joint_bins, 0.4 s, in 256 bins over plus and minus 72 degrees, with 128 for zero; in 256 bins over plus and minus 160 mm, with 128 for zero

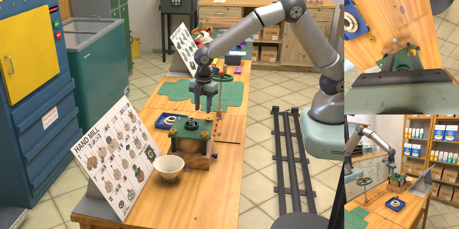R joints -23 31 -8 94 5 55 125, 561 159 194, 0 0 -100, -93 37 0, 42. Torso joints 576. Base. Camera 382 1473 851, 20 -87 -46, -98 -22 -2

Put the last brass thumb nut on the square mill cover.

142 134 141 119 119 131 66 97 128 128 128 128
